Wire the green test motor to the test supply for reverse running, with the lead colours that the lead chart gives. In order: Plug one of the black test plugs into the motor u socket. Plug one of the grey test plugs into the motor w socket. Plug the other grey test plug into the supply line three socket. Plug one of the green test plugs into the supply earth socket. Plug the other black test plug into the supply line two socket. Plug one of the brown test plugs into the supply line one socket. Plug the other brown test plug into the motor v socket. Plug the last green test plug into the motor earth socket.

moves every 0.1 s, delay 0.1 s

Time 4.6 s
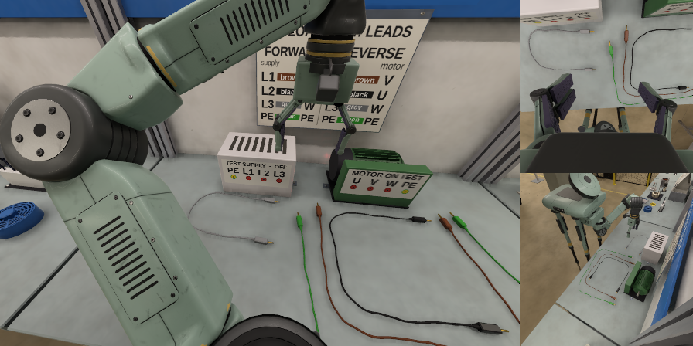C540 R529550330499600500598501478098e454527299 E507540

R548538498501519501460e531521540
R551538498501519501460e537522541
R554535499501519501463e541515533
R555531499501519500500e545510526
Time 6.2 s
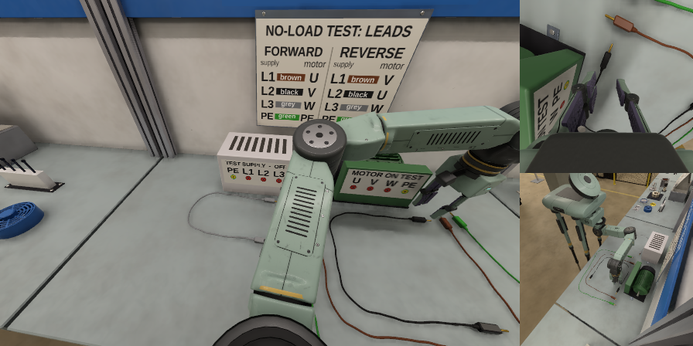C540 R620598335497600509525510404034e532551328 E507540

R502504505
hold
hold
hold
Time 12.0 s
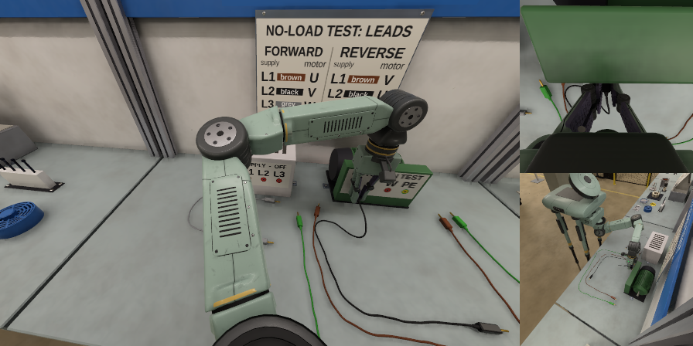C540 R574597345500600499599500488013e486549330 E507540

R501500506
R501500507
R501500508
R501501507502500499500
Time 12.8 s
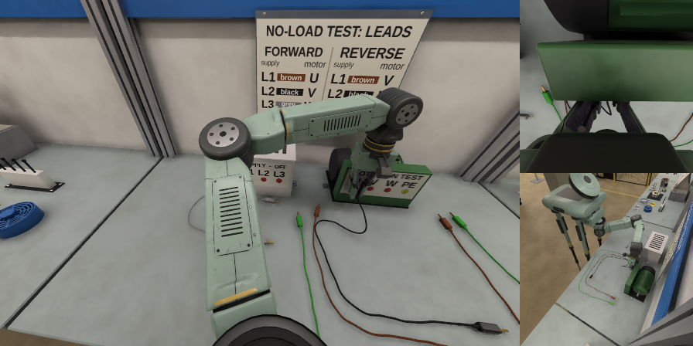C540 R575597349500600500599500488013e487550330 E507540

R502501509
hold
hold
R501501504502500499500
R501501500501500499500
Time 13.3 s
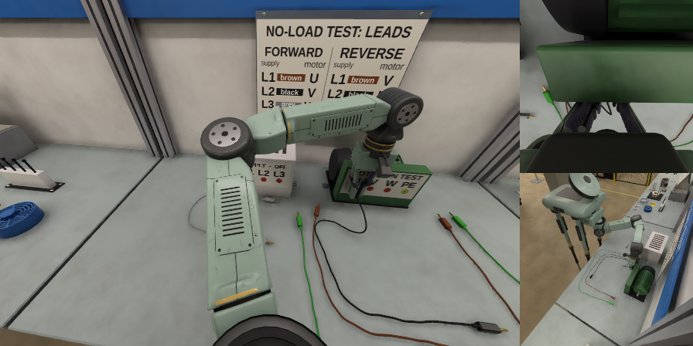C540 R575597350499600499599501488013e488550331 E507540

R500501499
R500500498
R500500498499500500500
hold
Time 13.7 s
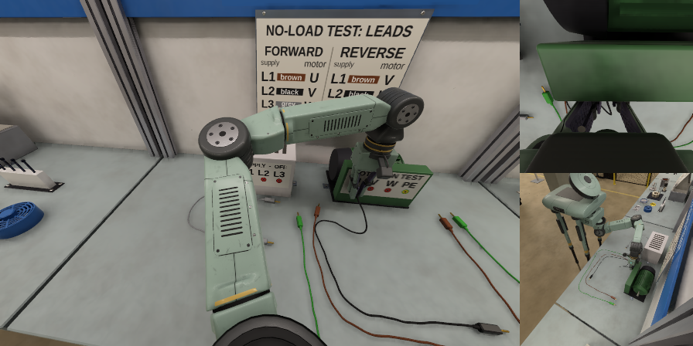C540 R575597349500600500599500488013e487550330 E507540

hold
hold
R500500500500500500500
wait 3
R500500499500500500521
hold
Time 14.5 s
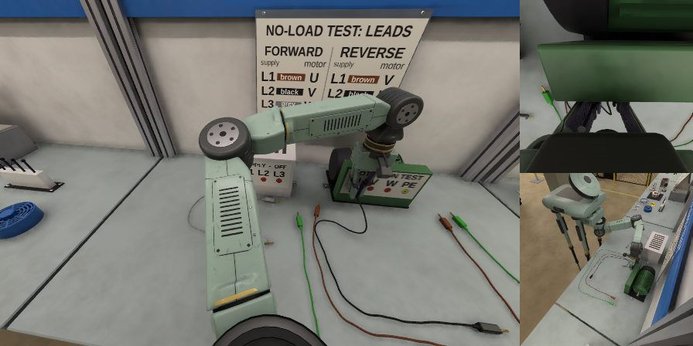C540 R575597349500600500599500488013e487550330 E507540

hold
hold
hold
hold
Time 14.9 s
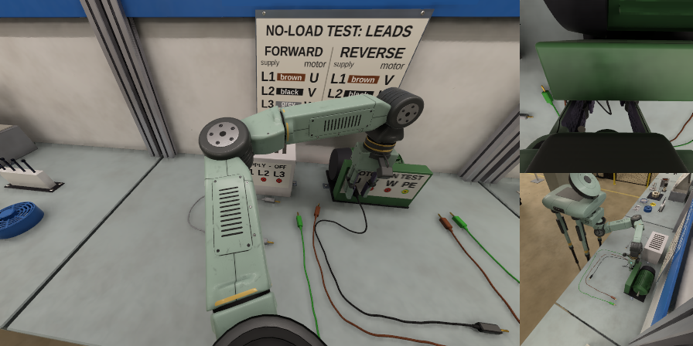C540 R575597349500600500599500488034e487550330 E507540

R500499498
R500497494
R498494486500501500500
R496487475499502500500
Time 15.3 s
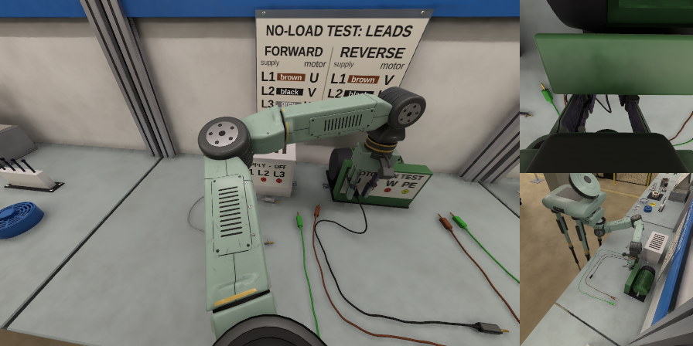C540 R574596347500600500599500488034e487549330 E507540

R493483467499507500500
R487485464500518500500
R480490466500530500500
R474495468499543500500
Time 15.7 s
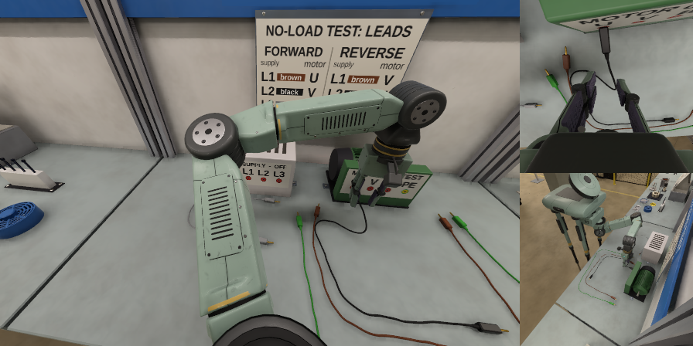C540 R570590333500600500595500470034e483547328 E507540

R471498470499552500500e474513496
R469500471500555500500e473509493
R471500473500552500500e478516496
R476501477499544501500e485520500
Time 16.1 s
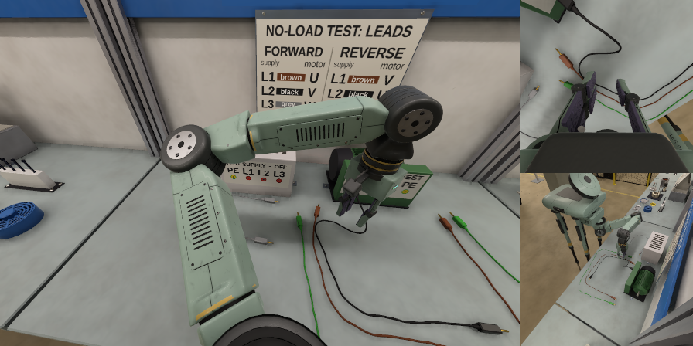C540 R558589320501600501549500413034e472552326 E507540

R482502484499533501500e489509497
R490503490499519501500e490497494
R496504496499508500500e494493494
Re498498498
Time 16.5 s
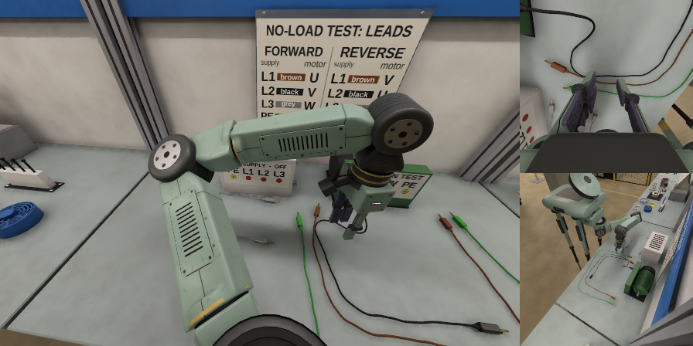C540 R551590314500600500510500400034e465555324 E507540

hold
hold
hold
B500503500
B500508500
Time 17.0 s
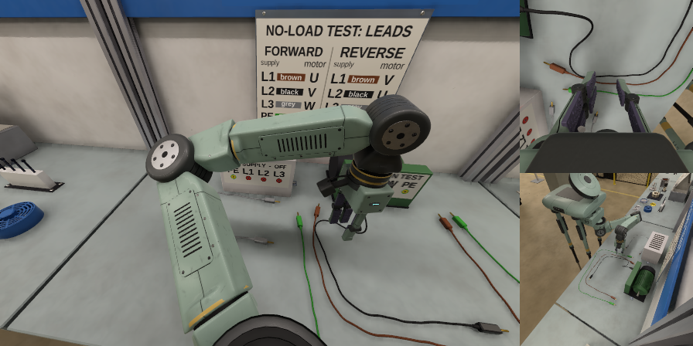C540 R551590314500600499509499400034e465555323 E507540

B500515500
B500522500
B500528500
B500533500
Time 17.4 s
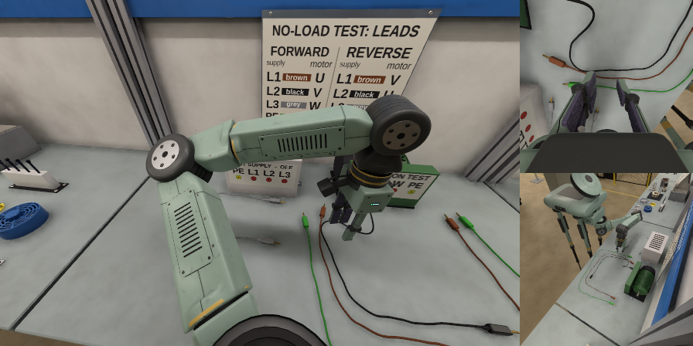C540 R551591314500600499509499400034e465555323 E507540

B501536500
B501539500
B500540500
B500540500
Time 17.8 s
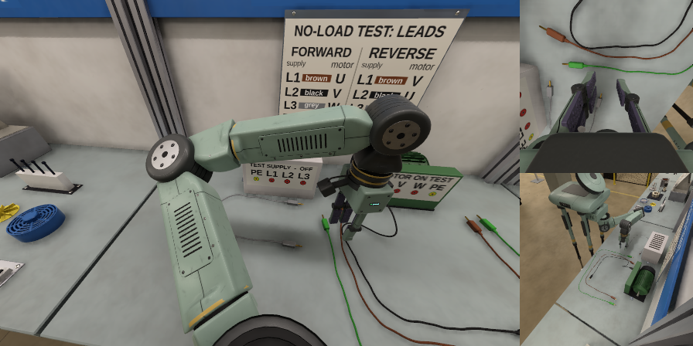C540 R551590314500600499509499400034e465555323 E507540

B500539500
R500500500 B500536500
B500533500
B500529500
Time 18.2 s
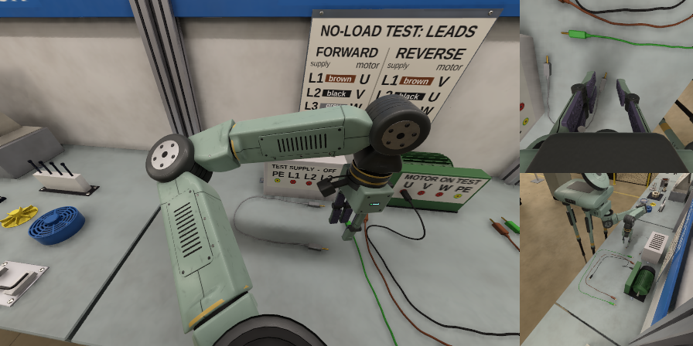C540 R551590314501600499509499400034e465555323 E507540

B500523500
B500517500
B500510500
hold
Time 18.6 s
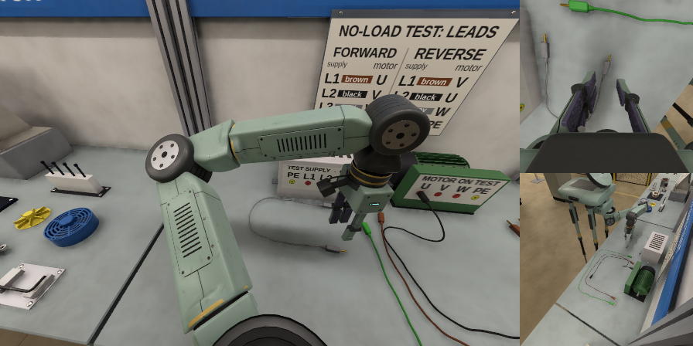C540 R551590314501600499509499400034e465555323 E507540

hold
R501504501 B500500500
R500510501
R500520502
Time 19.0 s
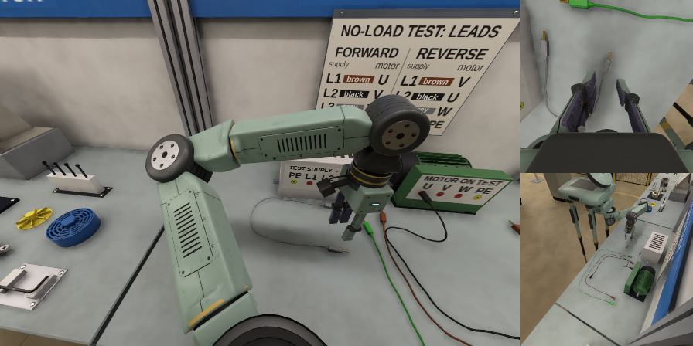C540 R551591314500600499509499400034e464555324 E507540

R501526502501499500500
R501523501
R500513500
R500505500
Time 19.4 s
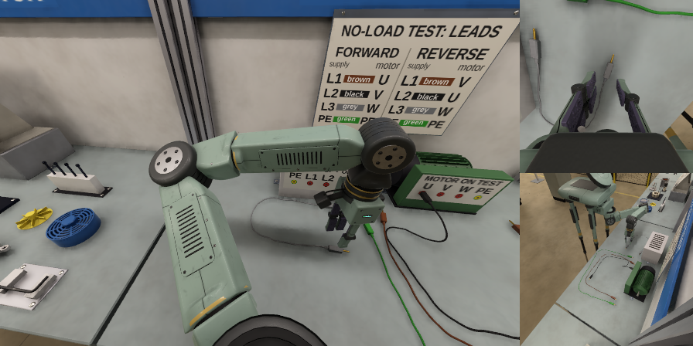C540 R551600315500600500510500400034e464560324 E507540

R500501500
hold
R500500500
R500501500
R500504500500501501500
R499508500
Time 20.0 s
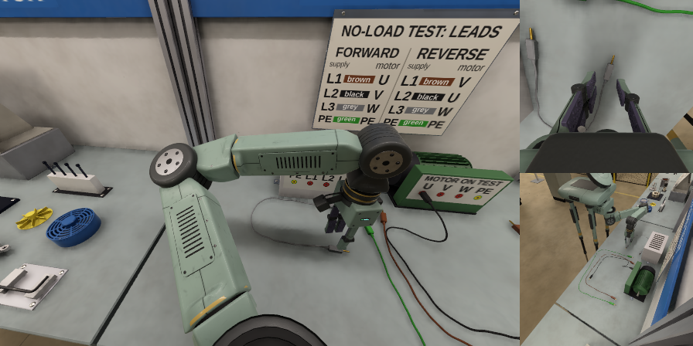C540 R551602314500600500510500400034e464561325 E507540

R499514499
R499520499
R500521499
R500519499
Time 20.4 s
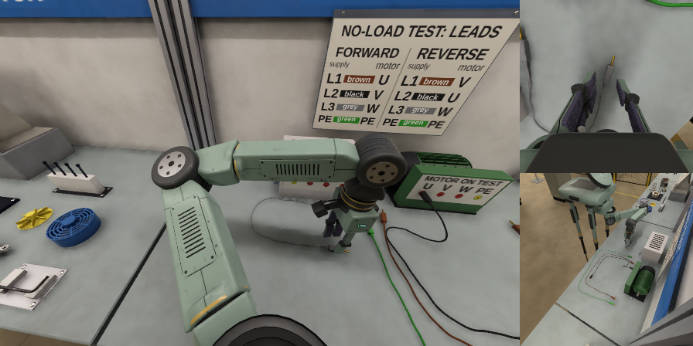C540 R551608314499600500509500400034e463564325 E507540

R500514499
R500509500
hold
hold
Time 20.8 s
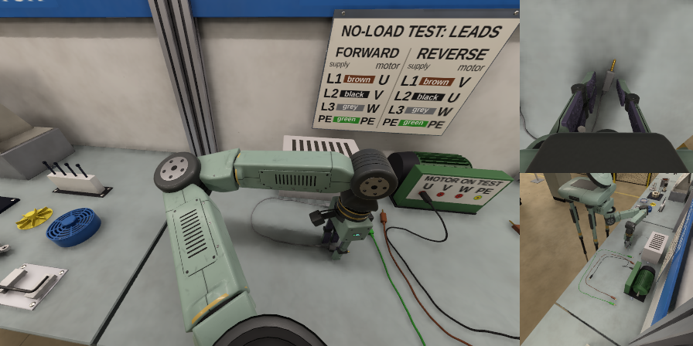C540 R551614314500600500509500400034e463567325 E507540

R500500500500500500466
hold
hold
hold
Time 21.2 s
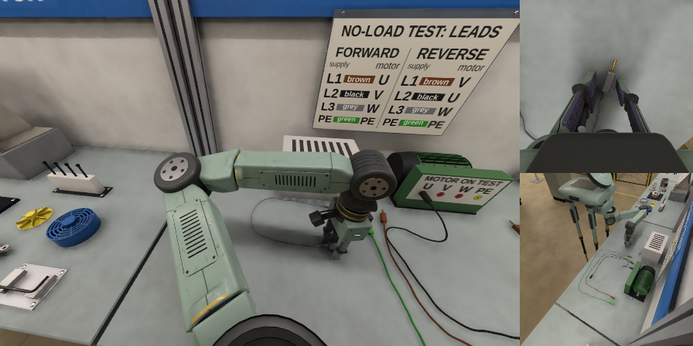C540 R551614314500600500509500400030e463567325 E507540

hold
hold
hold
hold
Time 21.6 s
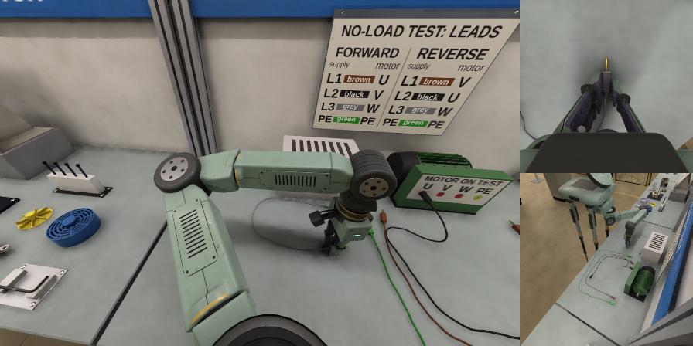C540 R551614314500600500509500400013e463567325 E507540

hold
hold
R499496498
R499490494
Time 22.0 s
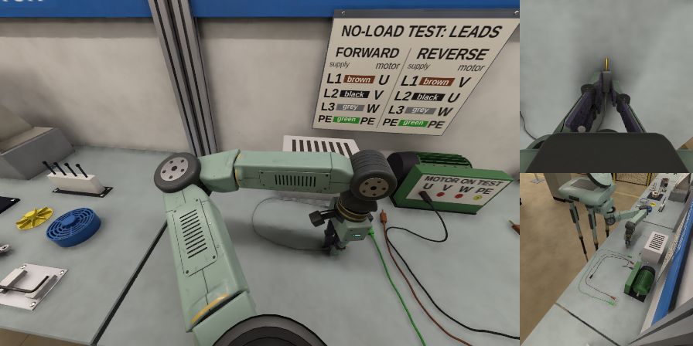C540 R551614314500600500509500400013e463567325 E507540

R502480486500501500500
R508472478e513477502
R519475468500502500500
R531482459499504500500
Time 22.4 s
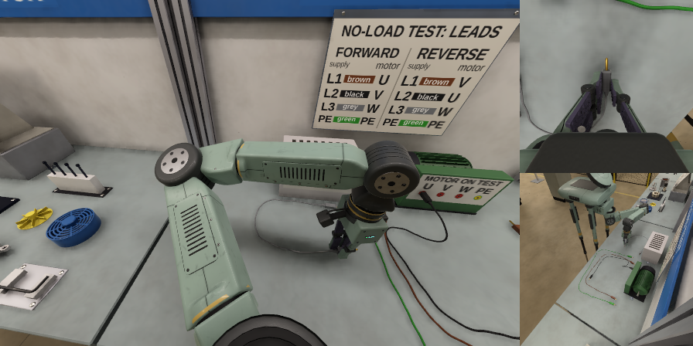C540 R554605307500600501508501400013e465561326 E507540

R541491454499505500500
R546497452499505500500
R548500451499506500500
R549500452499506499500e578495503
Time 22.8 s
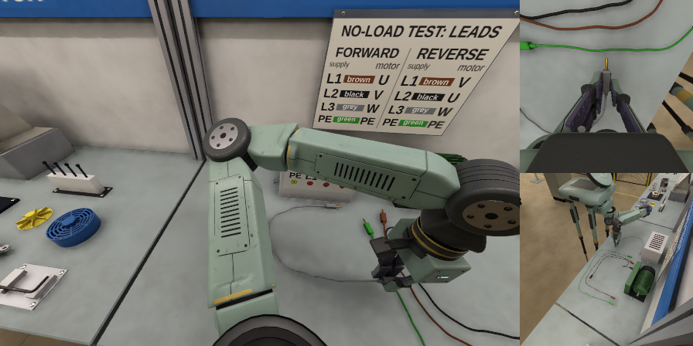C540 R571601287499600501500501400013e490550331 E507540

R549501451499506499500e578500498
R547501453499505499500e572495488
R544500455500505499500e569501485
R538500462500504498500e559511486
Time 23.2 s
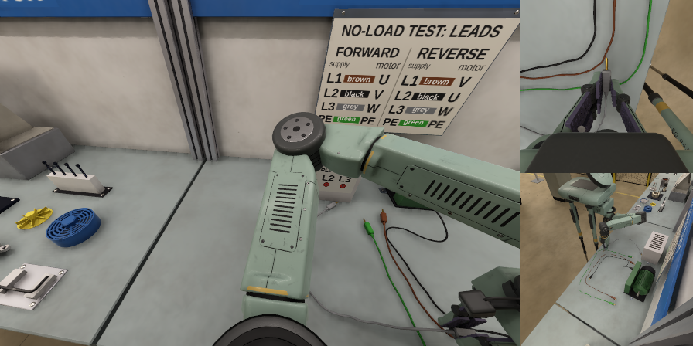C540 R592601267499600500492500400013e523547329 E507540

R525501476499503498500e537509489
R513501488e516503494
R505500495e505501498
R501500499500500500500e502500499
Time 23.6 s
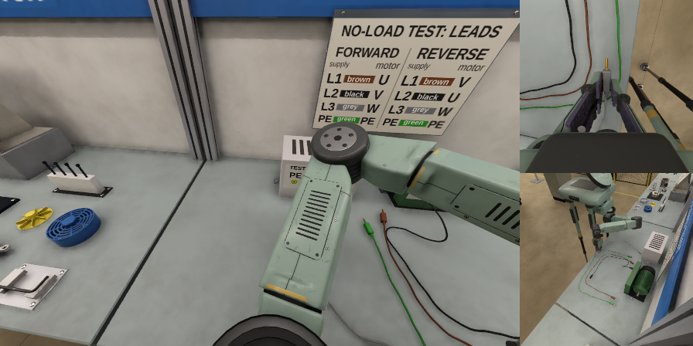C540 R601601257500600500488500401013e541549324 E507540

Re501501500
hold
hold
B500497500
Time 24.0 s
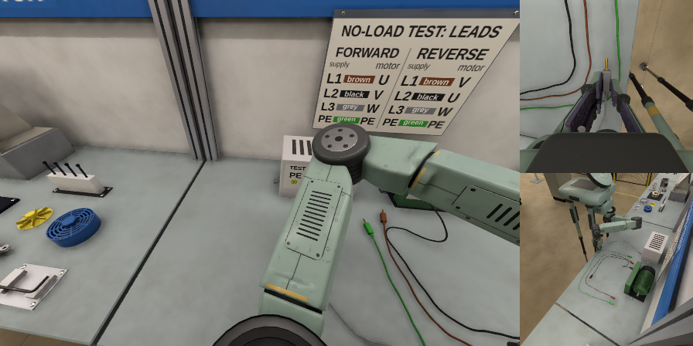C540 R601601257500600500488500401013e541550324 E507540

B500492500
B500486500
B500481500
B500476500
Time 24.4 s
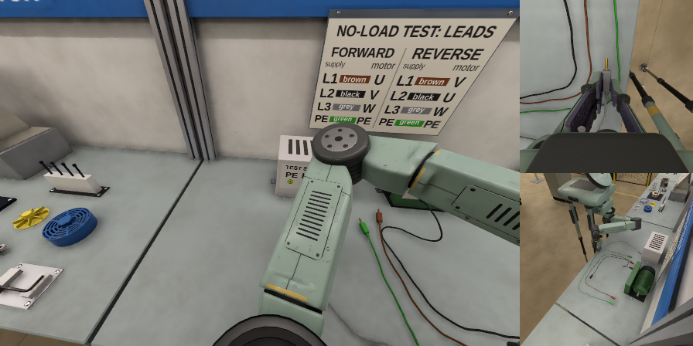C540 R601601257500600500488500401013e540550324 E507540

B500471500
B500467500
B500464500
B500462500
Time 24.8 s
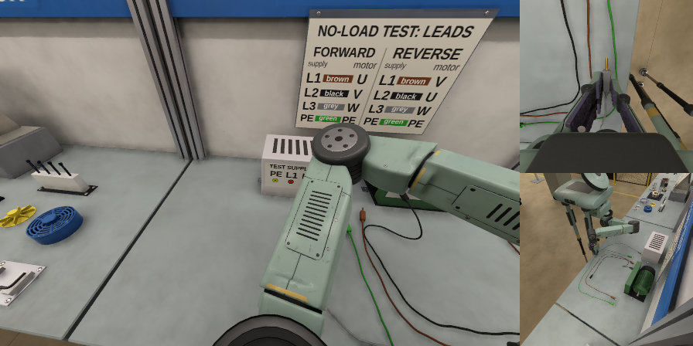C540 R601601257500600500488500401013e539550325 E507540

B500459500
B500457500
B500458500
B500458500
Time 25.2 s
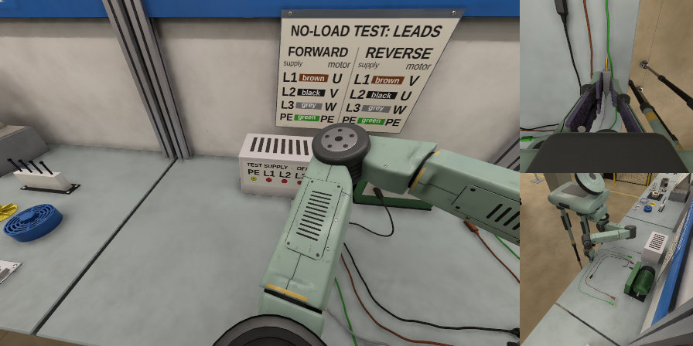C540 R601601257500600500488500401013e538550325 E507540

B500460500
B500461500
B500464500
R500500500 B500468500
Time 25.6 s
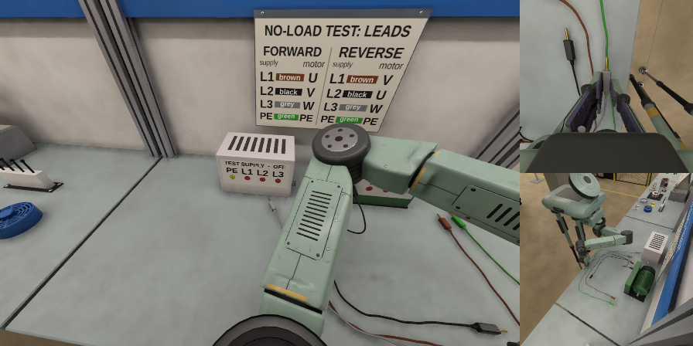C540 R601601257500600500488500401013e539550325 E507540

B500472500
B500476500
B500481500
B500486500
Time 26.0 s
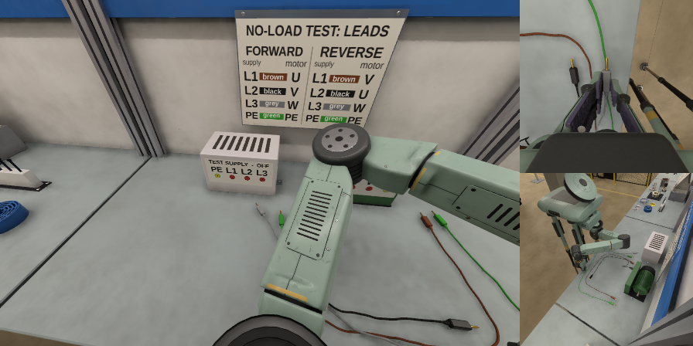C540 R601601257500600500488500401013e540550324 E507540

B500492500
hold
hold
hold
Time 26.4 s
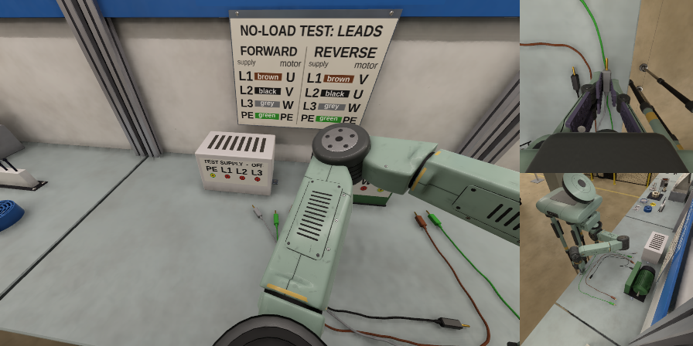C540 R601601257500600500488500401013e541550324 E507540

hold
hold
hold
R500496500
R500490501
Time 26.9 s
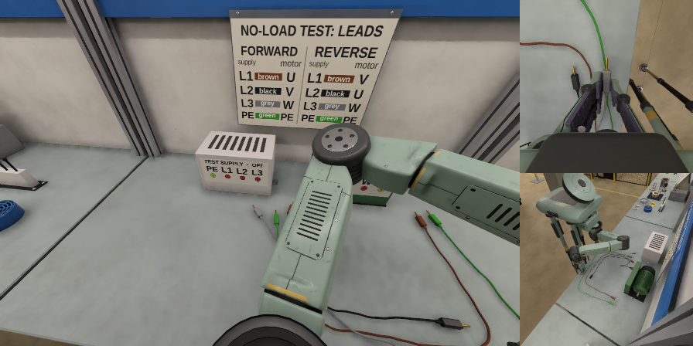C540 R601601257500600500488500401013e541550324 E507540

R499481504500497500500
R497475510500493500500
R493479523500485500500
R489488536500477500500
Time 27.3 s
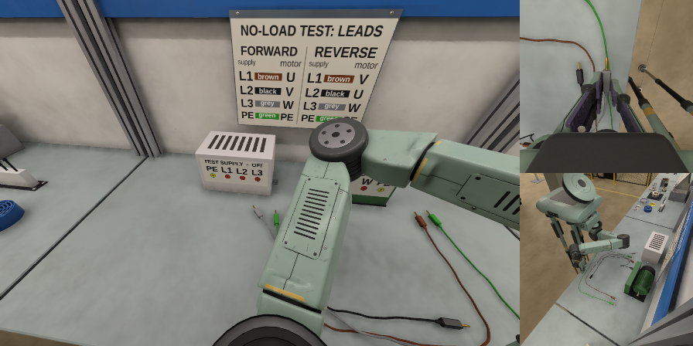C540 R601594259500600500493500400013e539547324 E507540

R486494547500470501500
R484498552500466501500
R484500554500465500500
R483500556501464500500e454494503
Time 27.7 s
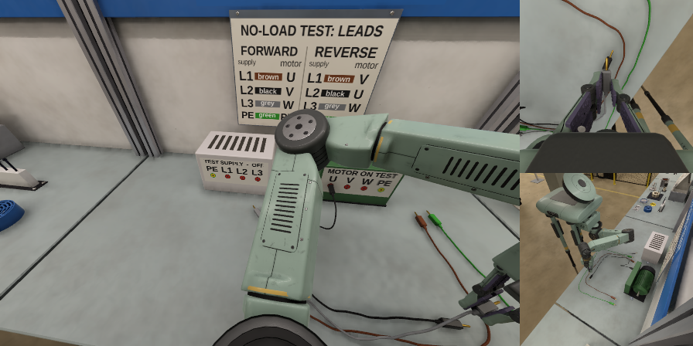C540 R595591278500600499534499406013e522545329 E507540

R483500555501464501500e457493500
R484500555501464501500e461494498
R484501556500464500500
R485502557500465500500
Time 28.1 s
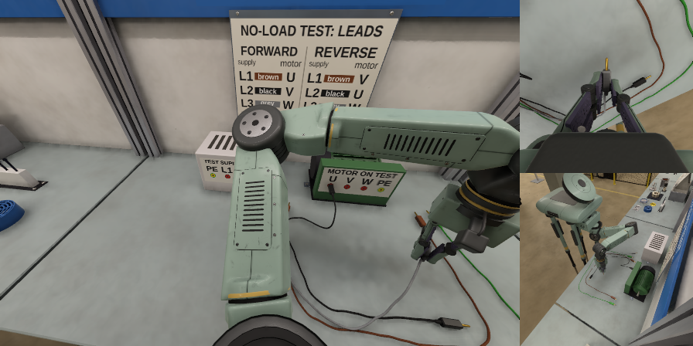C540 R588591302500600499578500437013e502543329 E507540

R487505559501469500500
R490509557501475501500
R495512549501483501500
R499513539501490500500
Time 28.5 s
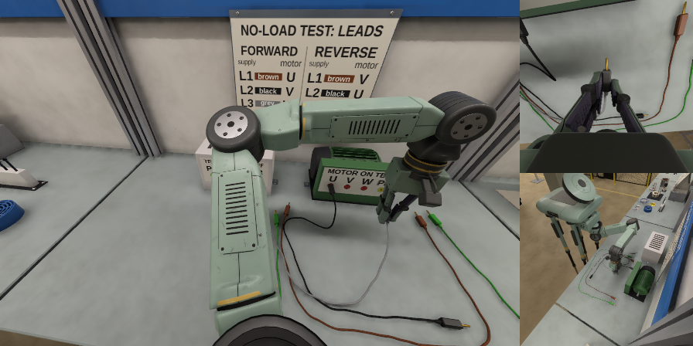C540 R582593327500600499598500479013e492544329 E507540

R502510524
R502506511
hold
R501500500500500500500
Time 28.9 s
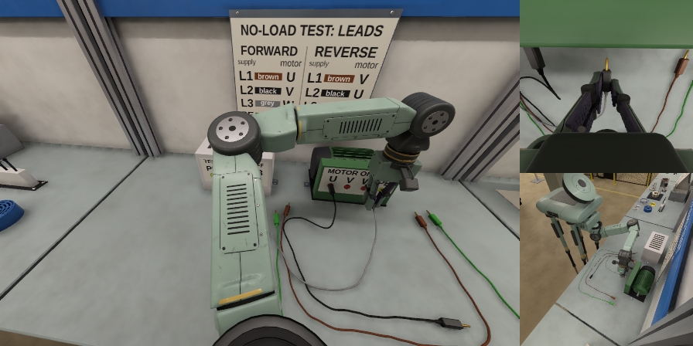C540 R581597338500600500599500488013e492547330 E507540

hold
R500500500
hold
R499500502
R499500504
R500500506
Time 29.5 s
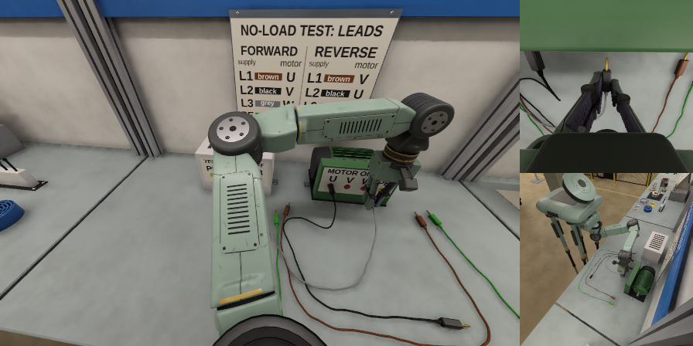C540 R581597339500600500599500488013e492547330 E507540

R500501506
R500501506500501500500
R500500506
R501499506
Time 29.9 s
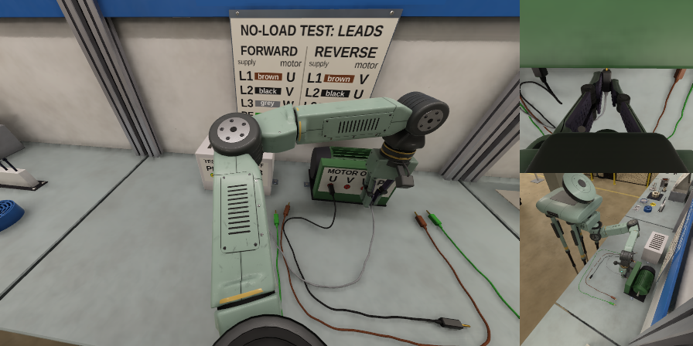C540 R581597341500600500599500488013e492548330 E507540

R501500506
R501500505
R501500505
R501500506
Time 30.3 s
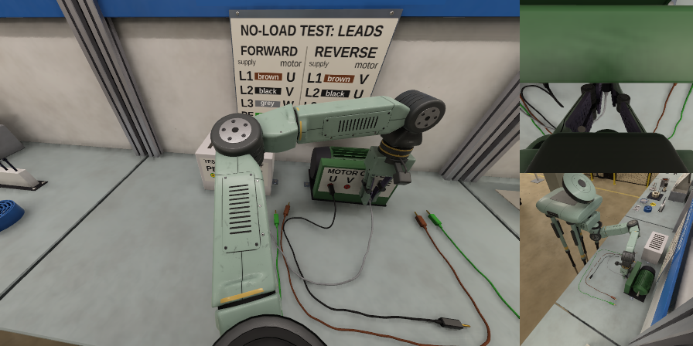C540 R581597344500600499599500487013e493548330 E507540

R501500507
R501501508
R501501507502500500500
R502501508
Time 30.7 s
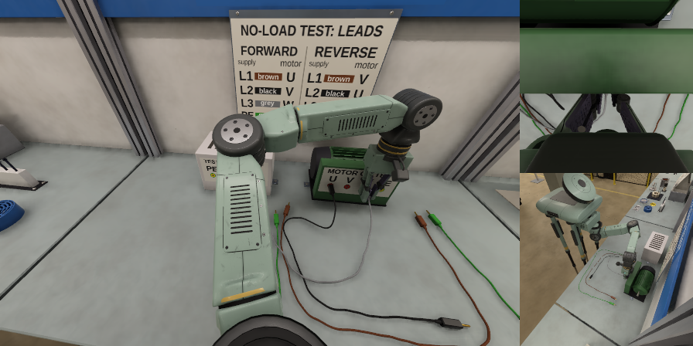C540 R582597346500600499599500487013e494548331 E507540

R502501509
R502501510502500499500
R501501507
hold
